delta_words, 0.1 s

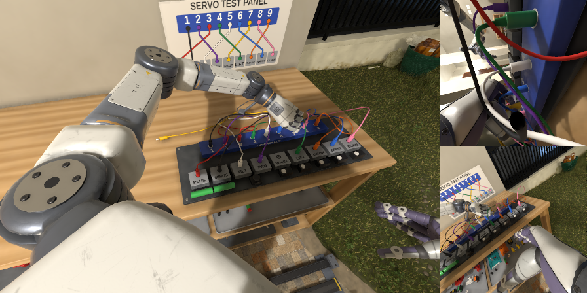R 351 416 120, -76 53 37, 51 15 85, 96, tips 15 -12 123, 21 106 124, 4 106 125, -13 107 122, -28 104 102. L 282 466 496, 82 54 19, -23 1 97, 1, tips 18 -35 106, 18 -57 108, 7 -45 62, -10 -43 56, -22 -42 51. Base. Head 40 50. Camera 522, 0 77 64, 100 0 0

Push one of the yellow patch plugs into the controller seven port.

R right 0t500500500 L left 2 down 2 tipaway 0 close 1t501494497i501507496m500500500r500500500l500500500 B500500500 E499500
